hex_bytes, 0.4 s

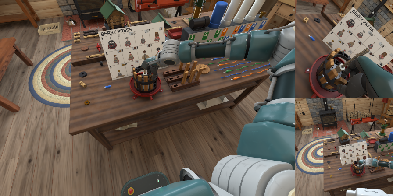R 20 465 477, 0 100 1, -51 -1 86, 9, tips 15 30 125, 16 62 126, 6 45 64, -10 43 56, -22 41 52. Base. Camera 630, 0 82 58, 100 0 0

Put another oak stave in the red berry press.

7FA7FF738800800800DF87FF7F480080381E7FC8017E38578027E98648097E6847800800800
